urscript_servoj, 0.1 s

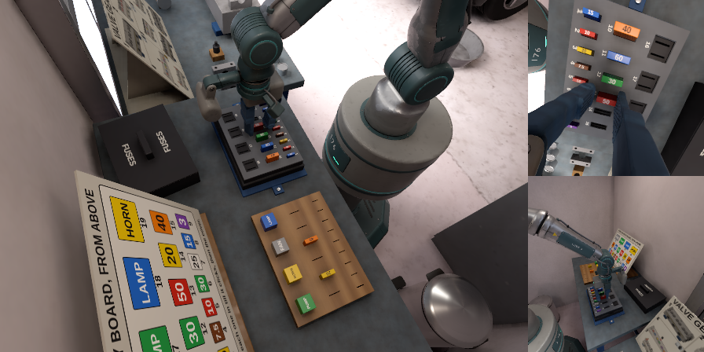R joints -4 12 117 0 51 86, 469 32 921, 0 0 -100, 99 14 0, 34. Torso joints 64. Camera 602 475 1524, -19 -45 -88, -96 26 7
servoj([-0.0742, 0.2115, 2.0471, -0.0009, 0.8826, 1.5086])
rq_move(159)
set_torso([0.064])

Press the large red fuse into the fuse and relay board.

servoj([-0.0745, 0.2083, 2.0462, -0.0005, 0.8852, 1.5086])
rq_move(134)
